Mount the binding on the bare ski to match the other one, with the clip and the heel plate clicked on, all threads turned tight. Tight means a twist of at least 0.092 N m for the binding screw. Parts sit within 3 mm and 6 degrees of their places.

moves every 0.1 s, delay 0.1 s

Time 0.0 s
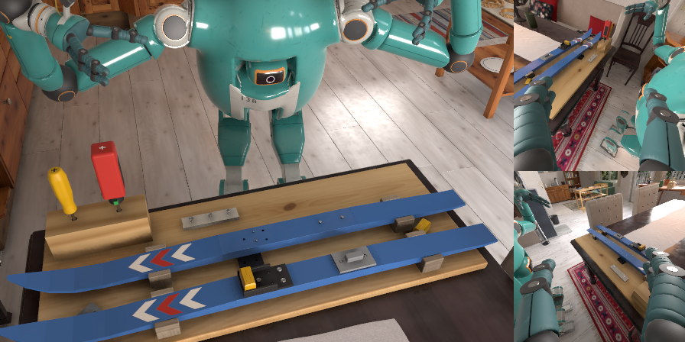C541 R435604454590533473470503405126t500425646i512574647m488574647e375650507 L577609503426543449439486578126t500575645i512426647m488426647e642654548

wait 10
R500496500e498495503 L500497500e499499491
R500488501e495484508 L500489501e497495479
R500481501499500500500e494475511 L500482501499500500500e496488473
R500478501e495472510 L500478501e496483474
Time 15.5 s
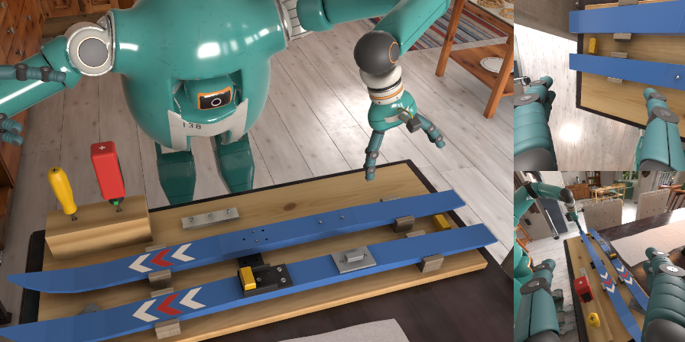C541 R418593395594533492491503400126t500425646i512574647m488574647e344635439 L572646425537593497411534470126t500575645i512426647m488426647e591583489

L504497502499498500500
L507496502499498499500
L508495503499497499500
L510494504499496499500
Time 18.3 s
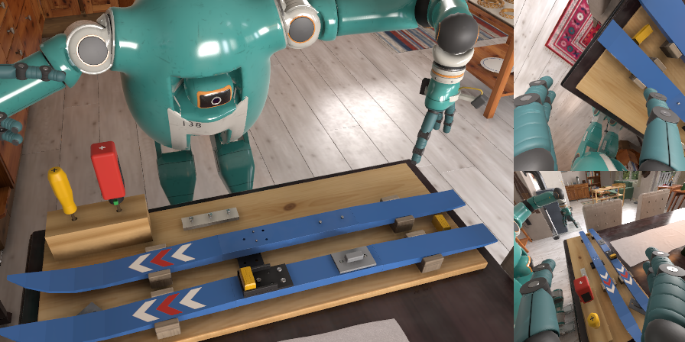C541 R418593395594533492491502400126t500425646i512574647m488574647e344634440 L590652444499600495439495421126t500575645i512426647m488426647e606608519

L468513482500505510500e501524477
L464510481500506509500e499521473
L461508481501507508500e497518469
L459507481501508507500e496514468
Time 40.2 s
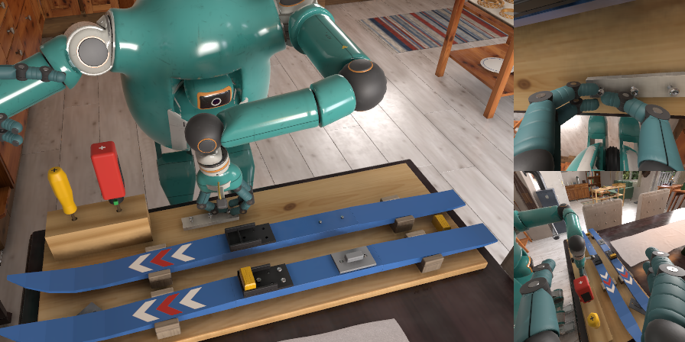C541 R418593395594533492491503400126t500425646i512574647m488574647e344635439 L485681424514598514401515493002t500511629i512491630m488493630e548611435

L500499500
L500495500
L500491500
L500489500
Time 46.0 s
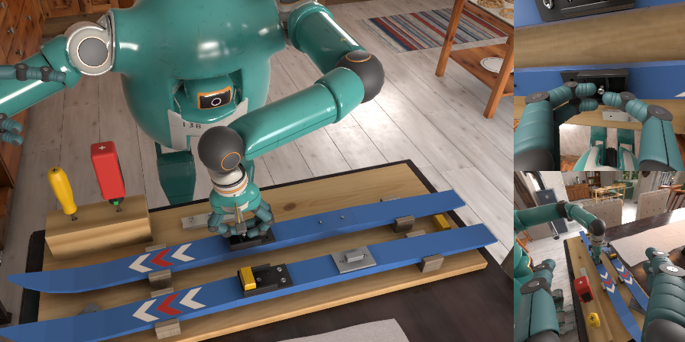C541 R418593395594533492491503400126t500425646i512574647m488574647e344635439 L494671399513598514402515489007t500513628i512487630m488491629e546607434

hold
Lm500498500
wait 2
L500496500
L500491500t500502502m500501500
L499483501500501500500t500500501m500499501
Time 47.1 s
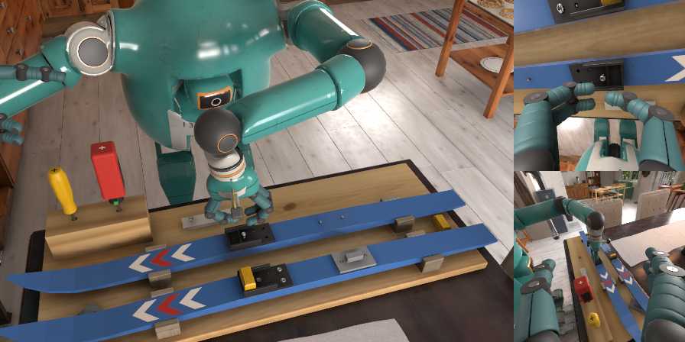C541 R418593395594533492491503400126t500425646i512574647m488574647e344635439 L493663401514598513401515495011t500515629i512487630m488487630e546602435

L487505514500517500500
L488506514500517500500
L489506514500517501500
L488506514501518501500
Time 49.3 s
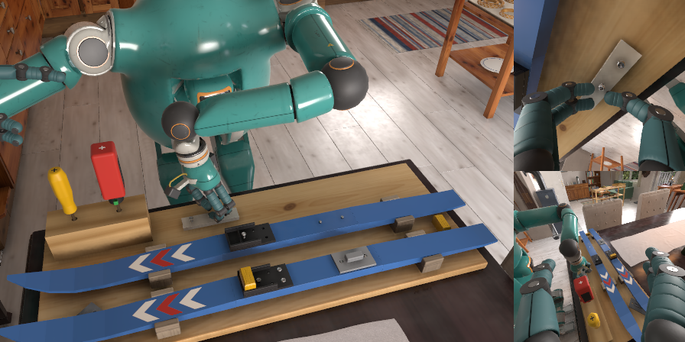C541 R418593395594533492491503400126t500425646i512574647m488574647e344635439 L477679420517598499430513571012t500515629i512486630m488486630e539609432

L500505500
L500505500
L500504500
L500503500
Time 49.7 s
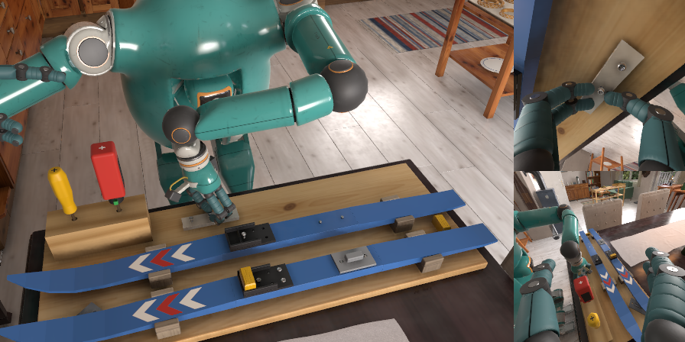C541 R418593395594533492491503400126t500425646i512574647m488574647e344635439 L477681420517598499430513571012t500515629i512486630m488486630e539611432

hold
hold
L500501499t500501501
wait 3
Lt500497501i500504500m500504500
Lt500496501i500505500m500505500
Lt500496501i500505500m500505500
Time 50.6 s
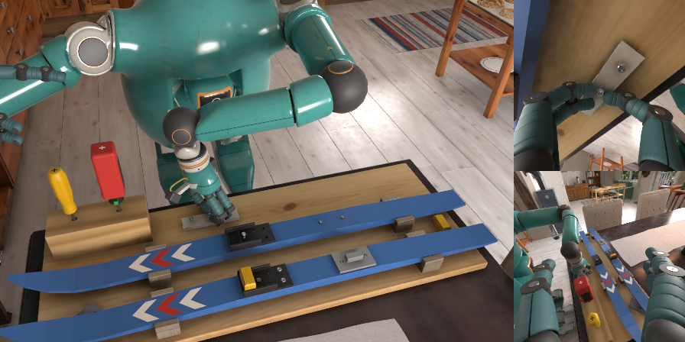C541 R418593395594533492491503400126t500425646i512574647m488574647e344635439 L477681420517599499430513571008t500513629i512487630m488488631e539611432

Lt500497500i500505500m500505500
Lt500502500i500499500m500505500
Lt500501500i500501500m500500499
Lt500499499i500502499m500500499
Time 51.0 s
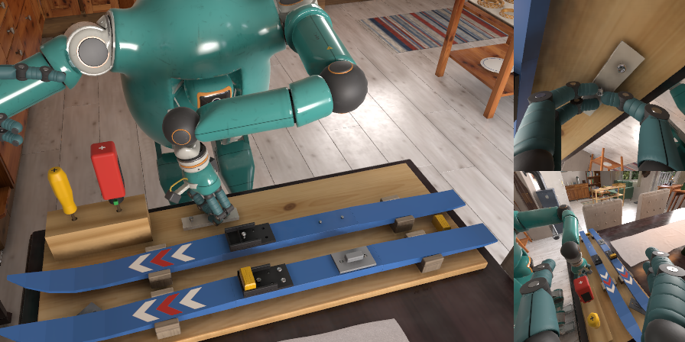C541 R418593395594533492491503400126t500425646i512574647m488574647e344635439 L477681420517599499430513571002t500511629i512490631m488493631e539611432

L500500500t500499500i500502499
Li500502499
Lt500499500
hold
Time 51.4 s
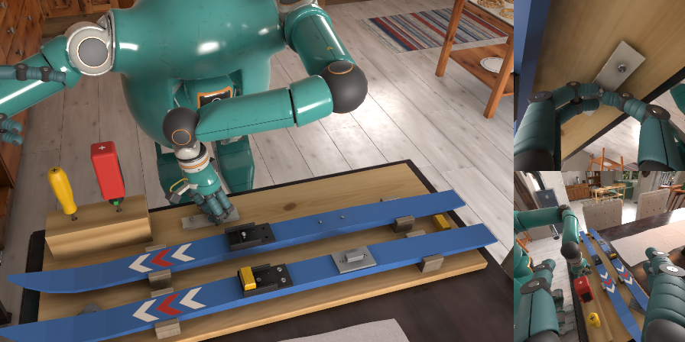C541 R418593395594533492491503400126t500425646i512574647m488574647e344635439 L477681420517598499430513571002t500511629i512490631m488493630e539611432

L500499500
L500495500
L500490500
L500487500
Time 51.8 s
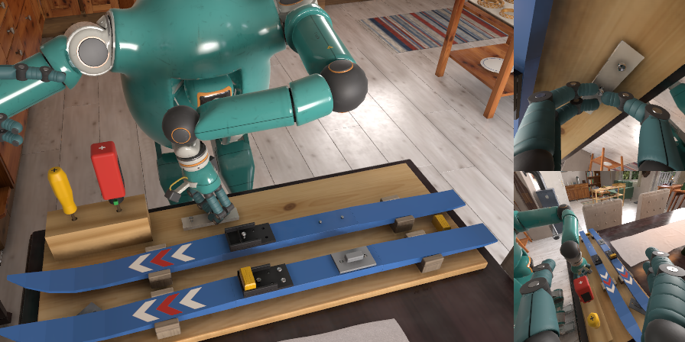C541 R418593395594533492491503400126t500425646i512574647m488574647e344635439 L477680420517598499430513571002t500511629i512491631m488493630e539611432

L502485499
L514483492
L527481485
L535479481501499500500
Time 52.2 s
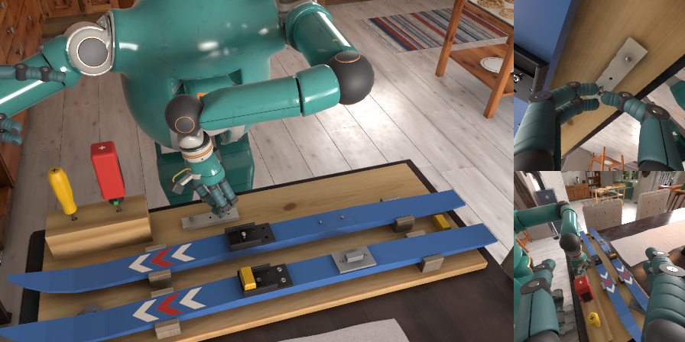C541 R418593395594533492491503400126t500425646i512574647m488574647e344635439 L481673418517598499430513571002t500511629i512491631m488493630e542607433

L539479478500498499500
L540480477500498499500
L538483479
L530495484500499500500
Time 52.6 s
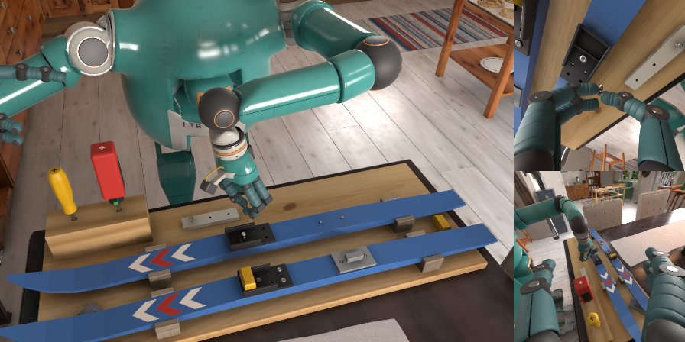C541 R418593395594533492491503400126t500425646i512574647m488574647e344635439 L498664408518598500429513569002t500511629i512491631m488493630e554602437

L519509490
L509514495
L502512498
L499507500
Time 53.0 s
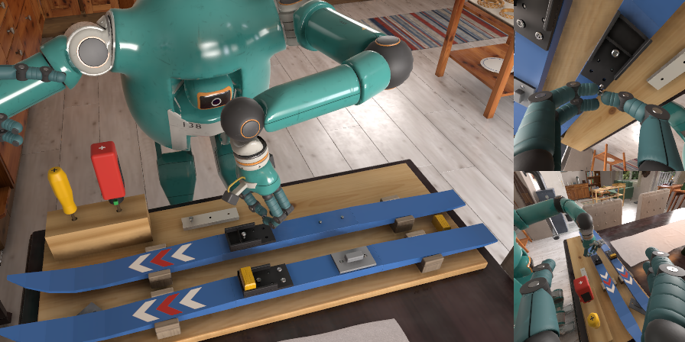C541 R418593395594533492491503400126t500425646i512574647m488574647e344635439 L505667404518598500428513568002t500511629i512491631m488493630e560603440

hold
Lt500498499
hold
hold
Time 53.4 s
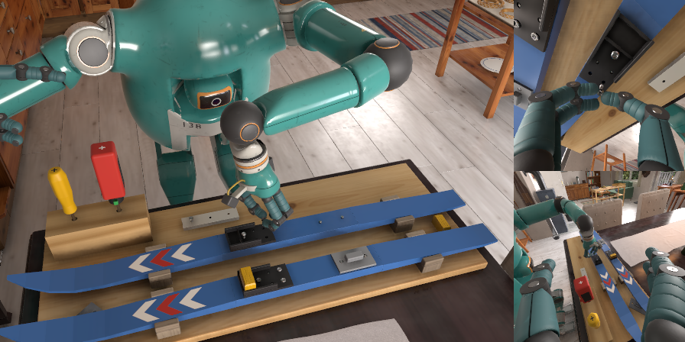C541 R418593395594533492491503400126t500425646i512574647m488574647e344635439 L505668404518598500428513568001t500510629i512491631m488493630e560604439

L499502500i500502499
L498504500
L499504500t500499500
L500503500
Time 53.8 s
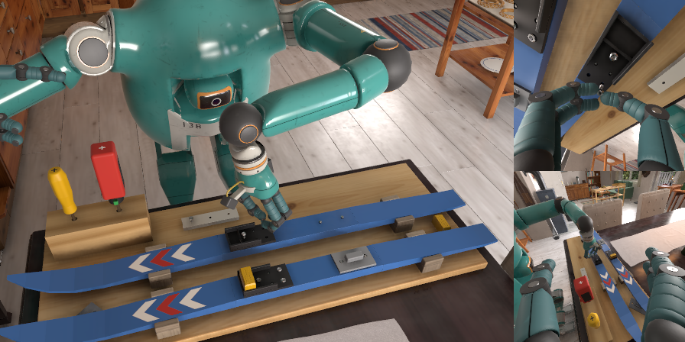C541 R418593395594533492491503400126t500425646i512574647m488574647e344635439 L504669404518598500428513568001t500510629i512491631m488493630e559604439

L500502500
hold
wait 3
L500501500
hold
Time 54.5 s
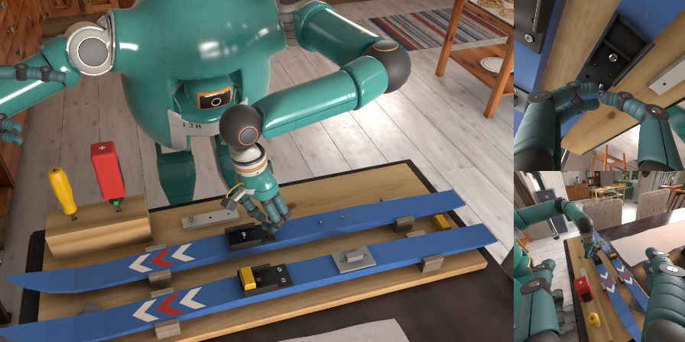C541 R418593395594533492491503400126t500425646i512574647m488574647e344635439 L504670404518598500428513568001t500510629i512491631m488493630e559605439

L500502500
L500502500
hold
hold
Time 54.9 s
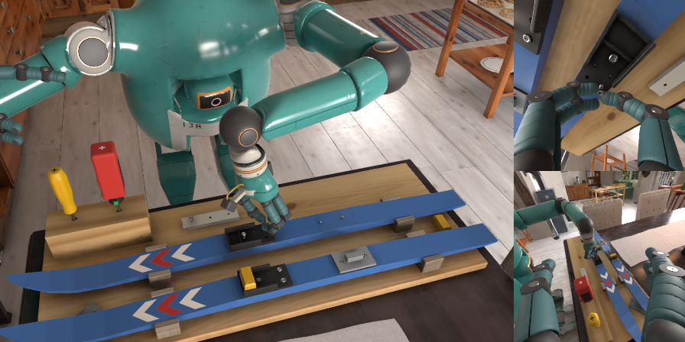C541 R418593395594533492491503400126t500425646i512574647m488574647e344635439 L504671404518598500428513568001t500510629i512491631m488493630e559605439

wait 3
L500501500
L500502499
L500503499
L500503500
hold
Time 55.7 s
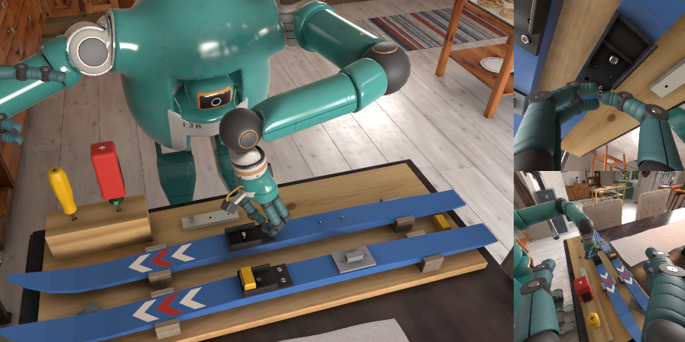C541 R418593395594533492491503400126t500425646i512574647m488574647e344635439 L504671404518598500428513568001t500510629i512491631m488493630e559605439

hold
hold
hold
hold
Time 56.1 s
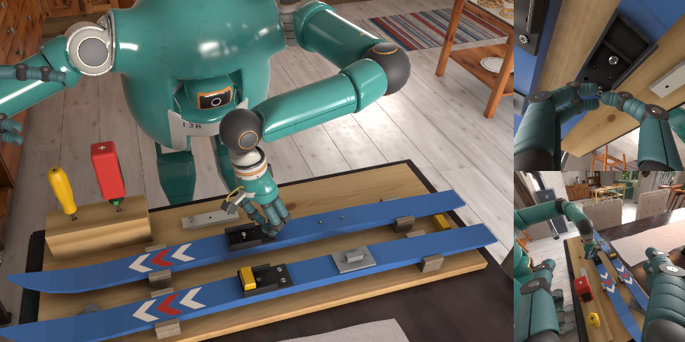C541 R418593395594533492491503400126t500425646i512574647m488574647e344635439 L504672404518598500428513568001t500510629i512491631m488493630e559606439

hold
L501501500
hold
L500501500
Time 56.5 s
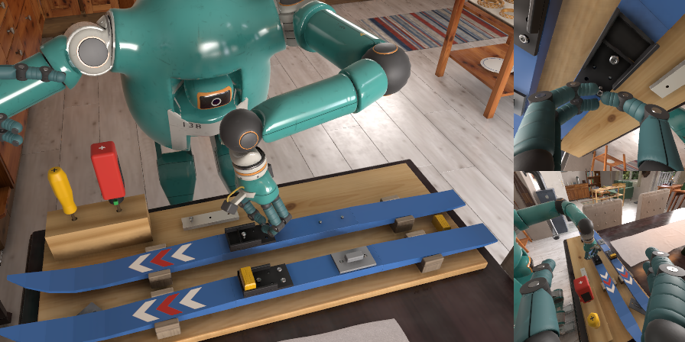C541 R418593395594533492491503400126t500425646i512574647m488574647e344635439 L504672404518598500428513568001t500510629i512491631m488493630e559606439

Li500501500
Lt500499500
Lt500501500i500499500m500499500
Lt500502500i500498500m500497500
Lt500504500i500496500m500496500
Lt500504500i500496500m500496500
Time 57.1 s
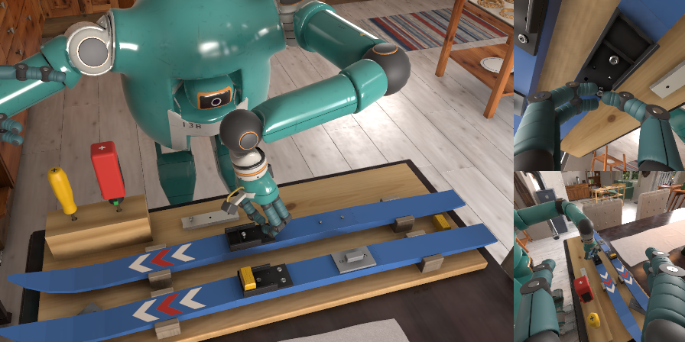C541 R418593395594533492491503400126t500425646i512574647m488574647e344635439 L504672404518598500428513568004t500512630i512489631m488491630e559606439

Lm500496500
Lt500501500
Lm500498501
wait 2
Lm500499500
hold
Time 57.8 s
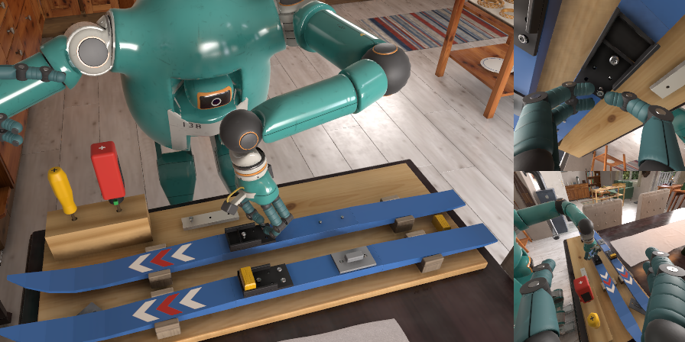C541 R418593395594533492491503400126t500425646i512574647m488574647e344635439 L504672404518598500428513568012t500515630i512486631m488486631e559606439

hold
Rt500508500i500492500m500492500 L500496500
Rt500512500i500488500m500488500 L500490500e500490501
Rt500511500i500489500m500489500 L499482501500499500500
Rt500508499i500490499m500490499 L496479502500498500500
Rt500507500i500489500m500489500 L485488505500492500500
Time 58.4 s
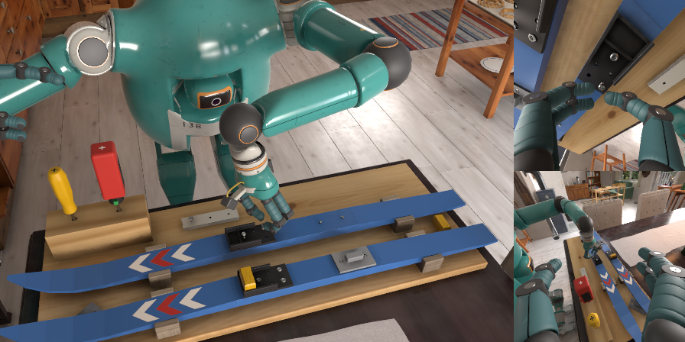C541 R418593395594533492491503400109t500436646i512562647m488562647e344635439 L504668404518598500428513568012t500515630i512486631m488486631e559602439

Rt500506500i500489500m500489500 L474499509500486500500
Rt500506500i500488500m500488500 L469505510500483501500
Rt500507500i500489500m500489500 L469507510499483501500
Rt500508500i500496500m500496500 L470508511499483500500
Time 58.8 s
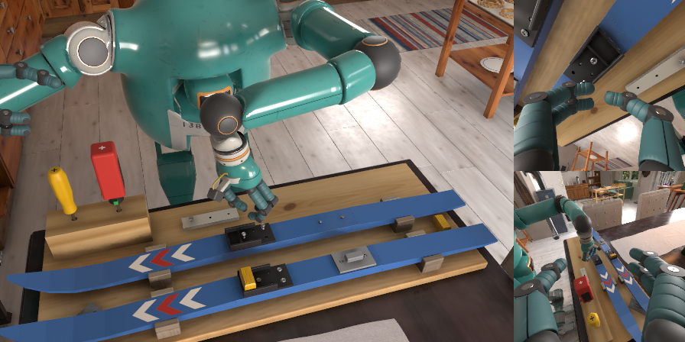C541 R418593395594533492491503400091t500443646i512551647m488551647e344635440 L496665407518598502419513557012t500515630i512486631m488486631e552602437

Rt500508500i500495500m500495500 L470507511500483500500
Rt500509500i500497500m500497500 L469507511500483501500
Rt500501500i500496500m500496500 L469507510499483501500
Rt500513499i500486499m500486499 L470507511499483501500
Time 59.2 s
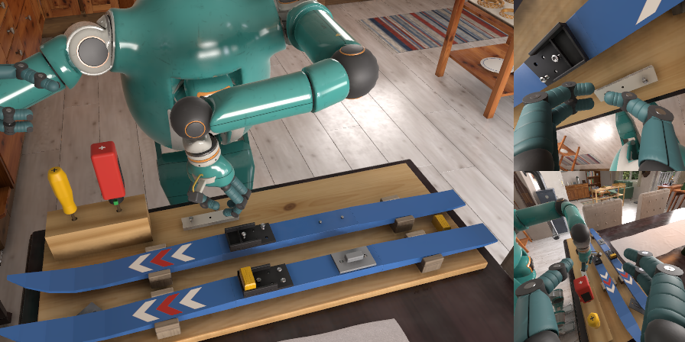C541 R418593395594533492491503400071t500454646i512542647m488542647e344635439 L481669413516599507406513531012t500515630i512486631m488486631e542604433

Rt500502500i500499500m500499500 L471508510499483501500
Rt500505500i500499500m500499500 L475512509500485501500
Rt500497500i500506500m500506500 L480516507500489501500
Ri500504500m500504500 L489515503500494500500
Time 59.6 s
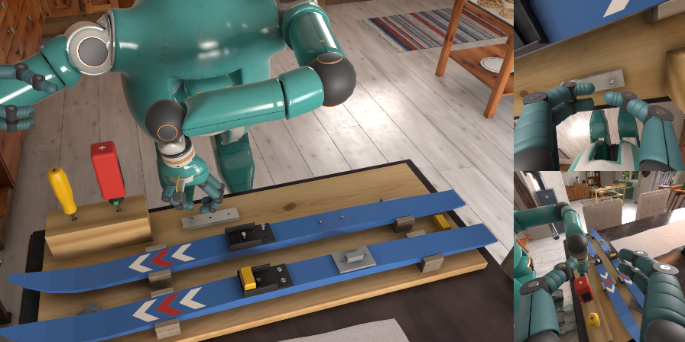C541 R418593395594533492491503400060t500460646i512537647m488537647e344635439 L468673417513599510401512506012t500515630i512486631m488486631e532607431

L497512501
L500507500
hold
hold
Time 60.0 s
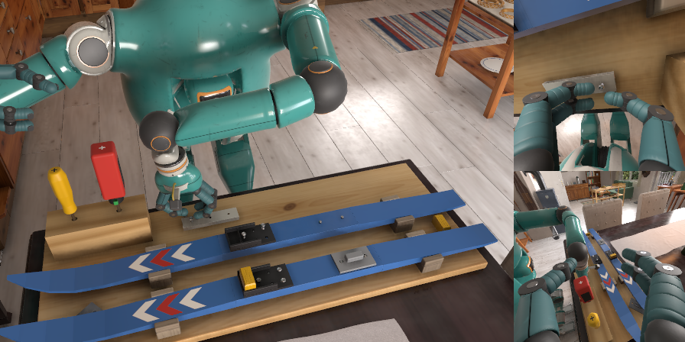C541 R418593395594533492491503400066t500458646i512540647m488540647e344635439 L465678418512599511401512500012t500515630i512486631m488486631e530611431

hold
hold
L501501501499501501500
L501503501
L501504500
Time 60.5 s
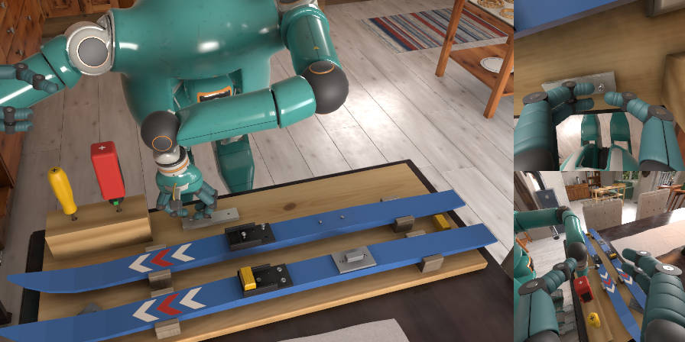C541 R418593395594533492491503400066t500458646i512541647m488541647e344635440 L466678418511599510401511501012t500515630i512486631m488486631e530611431

L500505500
L500505500
L500505500
L500504500
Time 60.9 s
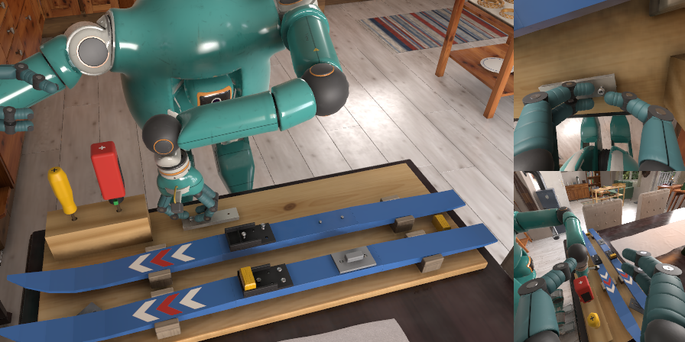C541 R418593395594533492491503400066t500458646i512541647m488541647e344635440 L466680418512599509401511501012t500515630i512486631m488486631e531612431

L500503501
L500502500
hold
hold
hold
Lt500501501
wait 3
L501500500t500497501i500505500m500504500
Lt500496501m500505500
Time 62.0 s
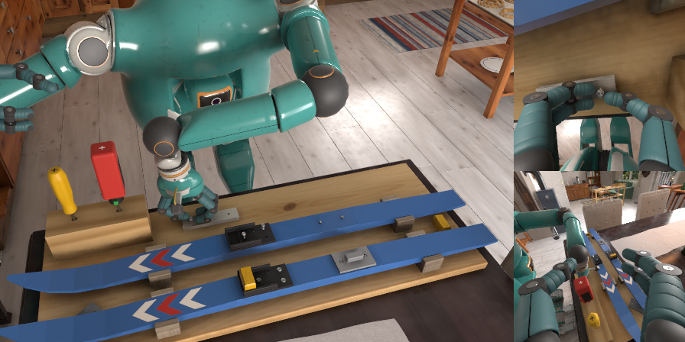C541 R418593395594533492491503400066t500458646i512541647m488541647e344635440 L466681418511599509401511501011t500515629i512486631m488486631e531612431

Li500505499m500505500
Lt500496500i500506500m500505500
Lt500501500i500501500m500505500
Lt500501500m500500499
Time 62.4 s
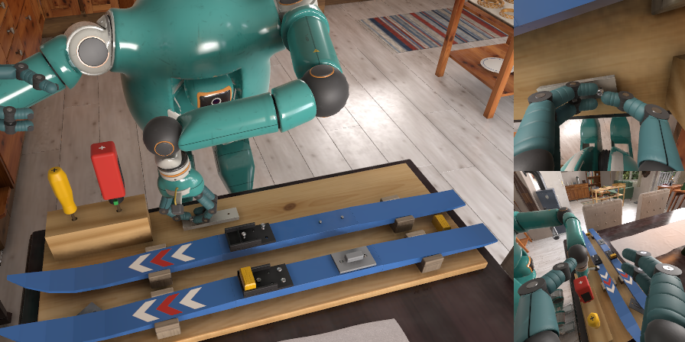C541 R418593395594533492491503400066t500458646i512541647m488541647e344635439 L466681418511599509401511501003t500511630i512491631m488491631e531612431

Lt500499499i500502498m500500499
hold
Lt500498499
hold
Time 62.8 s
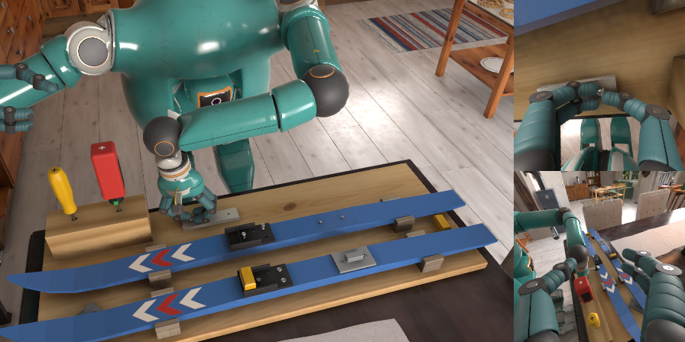C541 R418593395594533492491503400066t500458646i512541647m488541647e344635439 L466681418512599509401511501002t500511629i512491631m488493630e531612431

hold
L500495500
L499489500
L500486500
